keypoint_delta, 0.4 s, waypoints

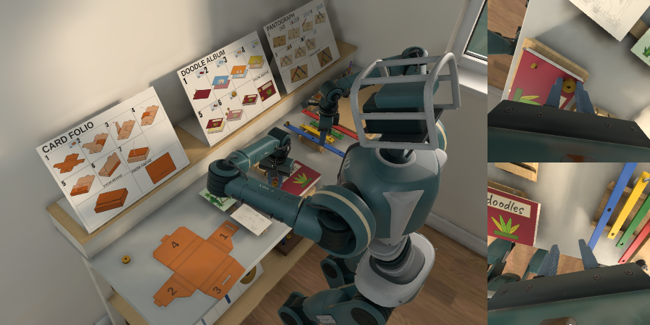R 298 1019 1195, -1 100 0, 20 0 98, 38. L 117 1086 1027, 0 100 0, -92 0 40, 24. Base. Camera 1156, 0 69 72, 100 -1 0

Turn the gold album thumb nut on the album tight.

R500500500 L500500500486500506514500494
